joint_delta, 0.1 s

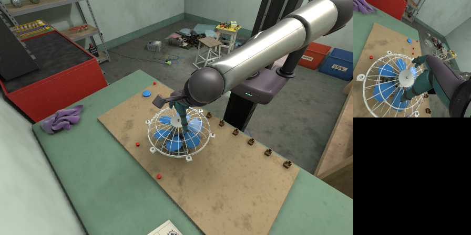R joints -50 49 -64 82 8 81 105, 532 -6 200, 4 -1 -100, -40 -91 -1, 96, tips 15 -13 123, 24 106 124, 6 98 126, -10 41 62, -22 40 56. Torso joints 667. Base. Camera 795 263 626, -45 -48 -76, -70 71 -3

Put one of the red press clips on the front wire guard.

Rt500501500i500499500m501508499r500500502l500500502 B500500500
